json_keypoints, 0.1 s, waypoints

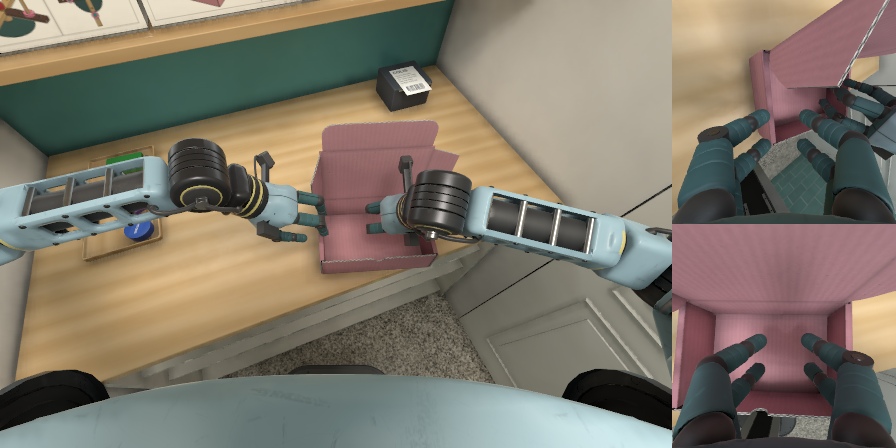R 421 -108 89, 44 8 -89, 10 -99 -3, 35, tips 18 -25 131, 19 26 131, -19 31 131, -19 -30 131. L 385 47 126, 17 -54 -83, -1 -84 54, 30, tips 19 23 131, 19 -23 131, -19 -23 131, -19 23 132. Base. Head 0 60. Camera 119 3 584, 50 0 -86, 0 -100 0
{"right": {"points": [367.5, -116.6, 196.1, 418.0, -80.3, 89.9, 423.7, -134.8, 88.1], "thumb": [18.4, -25.4, 131.0], "index": [18.6, 25.7, 131.3], "middle": [-18.6, 30.7, 131.2], "ring": [-18.6, -30.0, 131.0]}, "left": {"points": [364.3, 111.3, 225.5, 385.0, 26.2, 139.8, 385.6, 67.9, 112.9], "thumb": [18.9, 23.3, 130.9], "index": [18.6, -22.5, 131.3], "middle": [-18.6, -22.8, 131.0], "ring": [-18.6, 22.9, 131.6]}, "base": [0.0, 0.0, 0.000], "head": [-0.001, 1.040]}

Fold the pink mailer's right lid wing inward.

{"right": {"points": [378.7, -193.4, 212.8, 411.3, -135.6, 109.7, 419.2, -183.4, 97.5], "thumb": [18.4, -21.7, 130.5], "index": [18.6, 21.6, 130.3], "middle": [-18.6, 27.8, 131.2], "ring": [-18.6, -27.0, 131.0]}, "left": {"points": [340.6, 58.7, 218.2, 379.6, -0.4, 118.3, 380.9, 46.4, 103.2], "thumb": [18.9, 23.3, 130.8], "index": [18.6, -22.2, 131.1], "middle": [-18.6, -22.1, 131.0], "ring": [-18.6, 23.2, 131.6]}, "base": [0.4, 0.6, -0.001], "head": [0.002, 1.030]}
